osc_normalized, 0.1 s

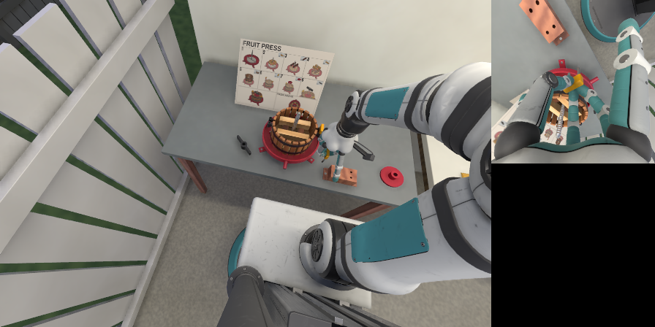R 400 -2 211, 5 -1 -100, -2 100 -1, 7, tips 0 -11 146, 95 -31 143, 7 10 145, -6 10 146, -89 -29 145. Base. Camera 0 201 843, 41 10 -91, 24 -97 0

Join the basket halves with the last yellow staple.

[0.030, 0.111, 0.052, -0.002, -0.014, 0.000, 0.81, 0.000, 0.000, 0.000, 0.000, 0.000, 0.000, 0.000, 0.000, 0.000, 0.000, 0.000, 0.000, 0.000, 0.000, 0.000, 0.000, 0.000, 0.000]
